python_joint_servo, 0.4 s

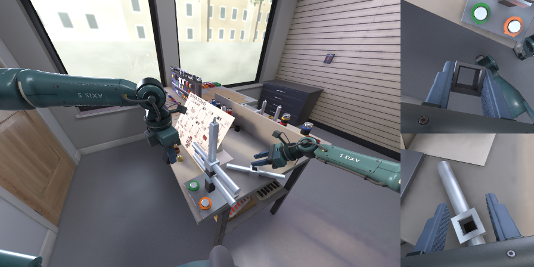R joints 78 48 -95 75 -51 43 -63, 589 -188 80, 29 68 -67, 92 -40 -1, 46. L joints 119 42 -110 112 -73 77 20, 423 149 222, 6 -6 -100, -70 -71 0, 32. Torso joints 360. Base. Head 7 34. Camera 118 10 526, 82 10 -56, 13 -99 0
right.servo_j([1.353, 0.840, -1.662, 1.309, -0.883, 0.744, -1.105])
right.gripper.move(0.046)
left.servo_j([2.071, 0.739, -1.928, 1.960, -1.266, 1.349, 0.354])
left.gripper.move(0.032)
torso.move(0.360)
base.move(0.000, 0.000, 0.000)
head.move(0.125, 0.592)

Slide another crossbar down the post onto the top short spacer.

right.servo_j([1.353, 0.839, -1.662, 1.307, -0.883, 0.744, -1.105])
left.servo_j([2.070, 0.740, -1.928, 1.958, -1.265, 1.350, 0.352])
left.gripper.move(0.001)
base.move(-0.021, -0.059, 0.092)
